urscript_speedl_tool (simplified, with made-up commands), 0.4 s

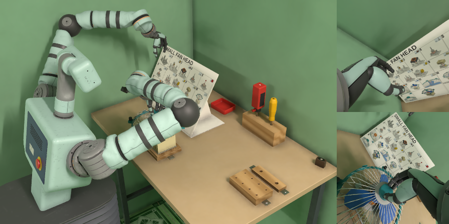R -93 833 1321, 0 100 0, 61 0 79, 19, tips 13 24 105, 20 55 105, 5 56 105. L -68 695 1585, 0 100 0, -61 0 -79, 28, tips 13 -11 104, 12 -68 105, 5 -37 62. Base. Camera 1006, -3 54 84, 100 5 0

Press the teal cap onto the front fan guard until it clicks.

right: speedl(in_tool([0.000, -0.001, 0.019, 0.01, 0.00, 0.00]), a=5)
right: rq_move(192)
right: set_thumb([0.000, 0.000, 0.000])
right: set_index([0.000, 0.000, 0.000])
right: set_middle([0.000, 0.000, 0.000])
left: speedl(in_tool([0.000, 0.001, -0.001, 0.00, 0.00, 0.00]), a=5)
left: rq_move(165)
left: set_thumb([0.000, 0.000, 0.000])
left: set_index([0.000, 0.000, 0.000])
left: set_middle([0.000, 0.000, 0.000])
set_base([0.000, 0.000, 0.000])
